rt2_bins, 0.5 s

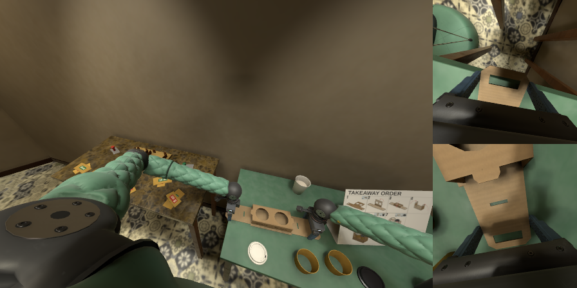R 668 -250 12, 0 0 -100, 97 25 0, 99. L 559 166 12, 0 1 -100, 97 26 0, 99. Base. Camera 140 40 876, 69 36 -63, 47 -89 0

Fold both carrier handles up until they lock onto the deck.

0 127 133 147 85 117 129 49 130 122 154 170 139 129 48 128 128 128
